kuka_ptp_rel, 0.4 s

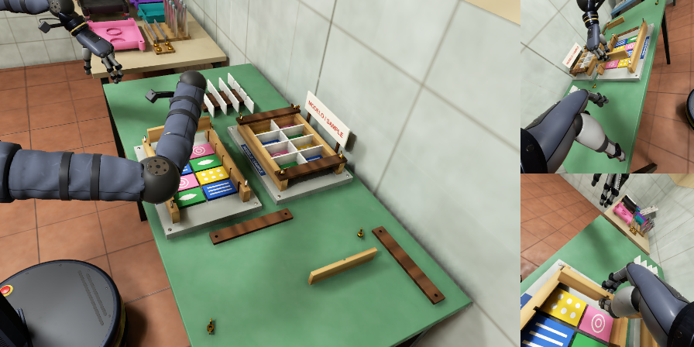R joints 77 28 -73 82 95 -66 -30, 577 -33 119, 0 -1 -100, 20 98 -1, 7, tips 15 35 124, 25 56 126, 7 57 125, -10 43 56, -22 42 51. L joints 120 77 -117 117 109 -53 -21, 460 270 173, 1 0 -100, -57 82 -1, 96, tips 15 9 124, 24 -102 125, 6 -102 125, -10 -41 66, -21 -39 60. Torso joints 655. Base. Camera 181 -884 801, 48 55 -68, 80 -59 9

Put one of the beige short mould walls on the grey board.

R: PTP_REL {A1 -0.61, A2 -0.67, A3 0.13, A4 -1.02, A5 0.26, A6 0.28, A7 -1.24}
R: GRIP(0.0)
L: PTP_REL {A1 -0.05, A2 0.01, A3 -0.01, A4 -0.09, A5 0.07, A6 0.01, A7 -0.13}
